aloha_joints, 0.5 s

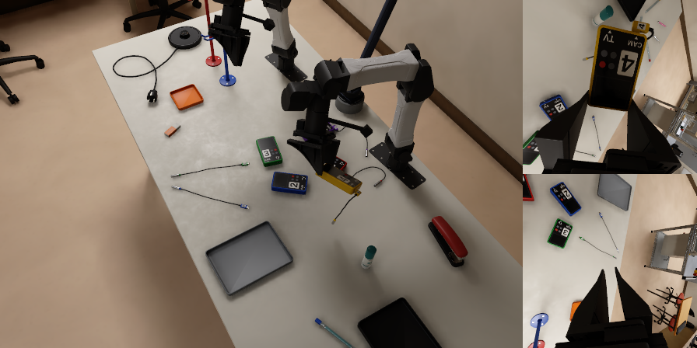R joints 24 15 44 84 83 95, 411 -74 346, 49 35 -80, 77 26 58, 18. L joints 21 4 83 77 121 -53, 393 300 239, 40 40 -82, 82 24 52, 65. Camera 931 794 1178, -33 -49 -80, -82 58 -1
[0.362, 0.074, 1.448, 1.343, 2.115, -0.923, 0.86, 0.417, 0.264, 0.773, 1.473, 1.450, 1.649, 0.24]

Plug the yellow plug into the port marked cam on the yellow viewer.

[-0.090, 0.144, 1.313, 1.398, 1.849, -0.690, 0.73, 0.417, 0.264, 0.773, 1.473, 1.450, 1.649, 0.24]
